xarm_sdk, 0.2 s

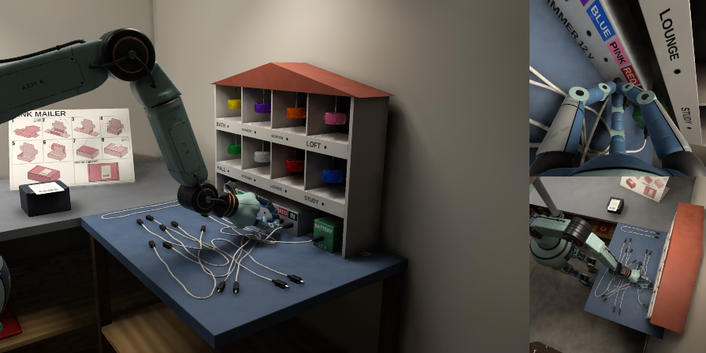R 706 -47 44, 91 2 -41, 22 -86 46, 0, tips 0 -11 146, 3 2 148, -9 4 147. Base. Camera -17 -975 454, 58 78 -24, 80 -59 1
arm.set_servo_cartesian([706.0, -47.2, 43.7, 131.8, -52.2, 55.9])
arm.set_gripper_position(3)
arm.move_thumb(0.0, -11.0, 146.4)
arm.move_index(3.4, 1.5, 147.8)
arm.move_middle(-8.9, 4.3, 146.8)
base.move(0.0, 0.0, 0.0)

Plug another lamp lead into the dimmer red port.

arm.set_servo_cartesian([718.1, -47.4, 44.1, 131.4, -52.4, 56.2])
arm.set_gripper_position(0)
arm.move_thumb(0.0, -5.0, 143.6)
arm.move_index(-3.0, -1.6, 141.8)
arm.move_middle(0.1, 0.4, 141.9)
